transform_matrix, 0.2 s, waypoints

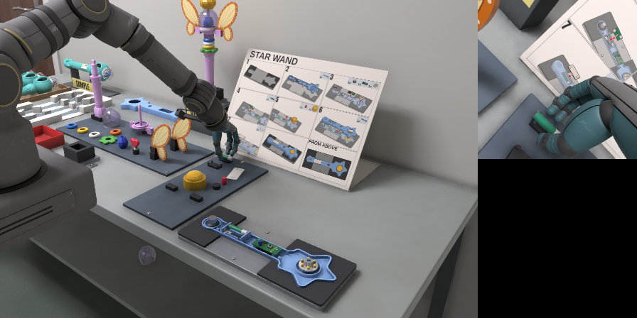R 623 -21 22, 0 0 -100, 100 0 0, 24, tips 12 21 104, 20 58 105, 5 58 105. Base. Camera -223 -732 527, 71 56 -43, 62 -79 0
matrix: 0.005 1.000 -0.002 0.623 1.000 -0.005 0.001 -0.021 0.001 -0.002 -1.000 0.022; gripper: 0.024; thumb: 0.012 0.021 0.104; index: 0.020 0.058 0.105; middle: 0.005 0.058 0.105
base: 0.000 0.000 0.000

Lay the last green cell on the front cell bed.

matrix: 0.005 1.000 0.000 0.622 1.000 -0.005 0.001 -0.021 0.001 0.000 -1.000 0.018; thumb: 0.013 0.021 0.104; index: 0.020 0.057 0.105
